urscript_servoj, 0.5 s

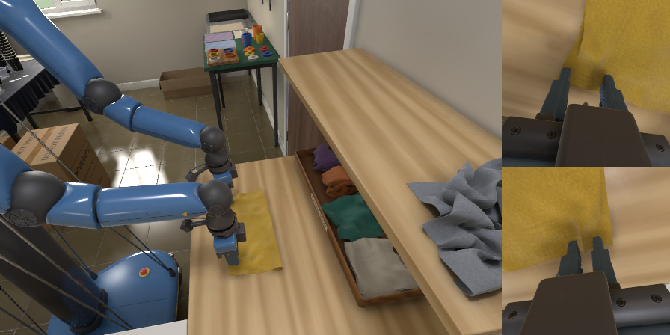R joints -3 18 64 0 -79 6, 547 -196 37, 5 0 -100, -6 -100 0, 18. L joints -22 26 50 -2 -73 31, 547 33 30, 5 1 -100, 15 -99 0, 40. Torso joints 792. Base. Camera 590 -597 668, 5 76 -65, 99 -14 -8
servoj([-0.0442, 0.3111, 1.1174, -0.0022, -1.3745, 0.1015]) # right
rq_move(206) # right
servoj([-0.3868, 0.4533, 0.8709, -0.0314, -1.2778, 0.5439]) # left
rq_move(146) # left
set_torso([0.792])
set_base([0.000, 0.000, 0.0000])

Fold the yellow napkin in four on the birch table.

servoj([-0.0047, 0.3823, 1.0988, 0.0012, -1.4544, 0.0333]) # right
rq_move(147) # right
servoj([-0.3386, 0.3078, 1.2196, -0.0407, -1.4436, 0.4342]) # left
rq_move(113) # left
set_base([0.000, 0.000, -0.0001])
